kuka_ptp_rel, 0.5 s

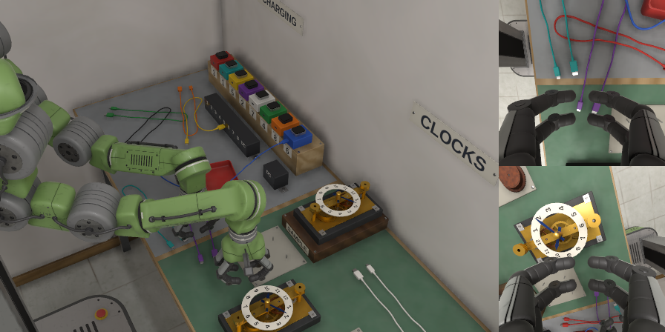R joints 32 -19 86 40 130 135 -63, 433 -423 939, 0 0 -100, -94 34 0, 16, tips 18 -16 130, 18 16 130, -18 16 131, -18 -16 131. L joints -51 23 30 48 127 134 -1, 413 -190 880, 0 10 -99, 100 -4 -1, 16, tips 18 16 131, 18 -16 131, -18 -16 131, -18 16 131. Torso joints 748. Base. Camera 80 -1079 1966, 36 64 -68, 87 -50 -1

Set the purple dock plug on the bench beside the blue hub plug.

R: PTP_REL {A1 0.00, A2 -0.08, A3 0.06, A4 0.05, A5 -0.01, A6 0.02, A7 -0.01}
R: GRIP(15.8)
L: PTP_REL {A1 -0.87, A2 5.26, A3 -7.19, A4 -4.17, A5 2.45, A6 -6.00, A7 6.36}
L: GRIP(15.8)
